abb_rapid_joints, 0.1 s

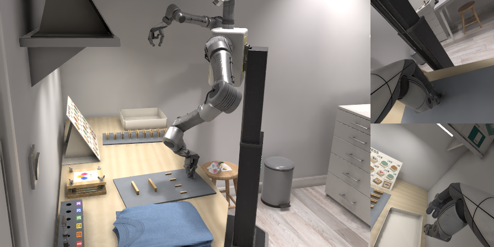R joints 52 95 -31 130 83 -72 46, 550 -365 552, 0 -1 -100, 99 17 0, 22, tips 15 32 134, 26 70 136, 7 70 135, -11 43 71. L joints -26 70 -31 123 82 -60 -103, 142 391 27, 0 0 -100, 52 86 0, 0, tips 17 -41 134, 19 -55 135, 7 -47 77, -11 -44 69. Torso joints 904. Base. Camera -171 1937 772, 21 -93 -30, -97 -23 2
T_ROB_R: MoveAbsJ [51.8,94.9,-30.6,130.5,83.3,-71.5,46.0], vmax, fine, tool0;
T_ROB_R: g_MoveTo 21.8;
T_ROB_R: Set_thumb [15.5,31.9,134.0];
T_ROB_R: Set_index [26.0,69.6,135.6];
T_ROB_R: Set_middle [7.1,70.1,135.2];
T_ROB_R: Set_ring [-11.1,43.4,71.4];
T_ROB_L: MoveAbsJ [-25.6,69.9,-30.5,123.1,81.6,-60.2,-102.5], vmax, fine, tool0;
T_ROB_L: g_MoveTo 0.0;
T_ROB_L: Set_thumb [17.1,-41.3,133.8];
T_ROB_L: Set_index [19.0,-55.1,135.3];
T_ROB_L: Set_middle [7.0,-47.3,77.5];
T_ROB_L: Set_ring [-10.8,-43.6,68.8];
Set_torso [904.2];
Set_base [0.0,0.0,0.0];

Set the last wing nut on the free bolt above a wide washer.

T_ROB_R: g_MoveTo 21.7;
T_ROB_R: Set_thumb [15.2,31.2,134.6];
T_ROB_R: Set_index [26.0,69.7,135.6];
T_ROB_R: Set_middle [7.3,70.3,135.4];
T_ROB_R: Set_ring [-11.1,43.4,71.5];
T_ROB_L: MoveAbsJ [-26.3,71.1,-29.8,124.6,82.1,-59.9,-101.8], vmax, fine, tool0;
T_ROB_L: Set_thumb [17.9,-54.3,129.3];
T_ROB_L: Set_index [20.7,-41.9,130.0];
T_ROB_L: Set_middle [7.0,-47.3,75.2];
T_ROB_L: Set_ring [-10.9,-43.6,65.8];
Set_base [0.1,0.0,0.0];
